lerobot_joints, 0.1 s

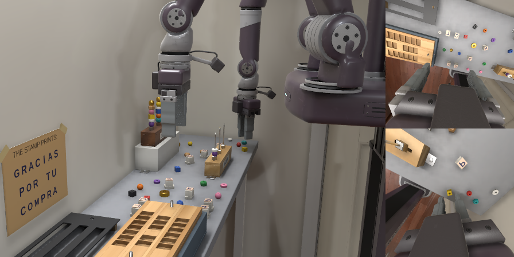R joints 22 9 68 102 -21 0 -39, 266 -274 59, -1 0 -100, 61 -79 0, 27. L joints 16 17 23 111 0 29 -16, 386 282 206, 0 0 -100, 0 -100 0, 94. Torso joints 774. Base. Camera 183 1201 424, 17 -96 -23, -98 -18 2
{"right_j1.pos": 22.4, "right_j2.pos": 9.3, "right_j3.pos": 68.4, "right_j4.pos": 102.1, "right_j5.pos": -21.2, "right_j6.pos": 0.4, "right_j7.pos": -38.7, "right_grip.pos": 28, "left_j1.pos": 16.0, "left_j2.pos": 17.0, "left_j3.pos": 23.0, "left_j4.pos": 110.6, "left_j5.pos": 0.0, "left_j6.pos": 29.5, "left_j7.pos": -16.0, "left_grip.pos": 100, "t1.pos": 774.2, "forward.pos": 0.0, "left.pos": 0.0, "turn_left.pos": 0.0}

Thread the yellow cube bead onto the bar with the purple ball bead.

{"right_j1.pos": 22.4, "right_j2.pos": 8.5, "right_j3.pos": 70.8, "right_j4.pos": 100.1, "right_j5.pos": -21.4, "right_j6.pos": 0.8, "right_j7.pos": -38.5, "right_grip.pos": 28, "left_j1.pos": 16.0, "left_j2.pos": 17.0, "left_j3.pos": 23.0, "left_j4.pos": 110.6, "left_j5.pos": -0.1, "left_j6.pos": 29.5, "left_j7.pos": -16.0, "left_grip.pos": 100, "t1.pos": 774.2, "forward.pos": 0.0, "left.pos": 0.0, "turn_left.pos": 0.0}
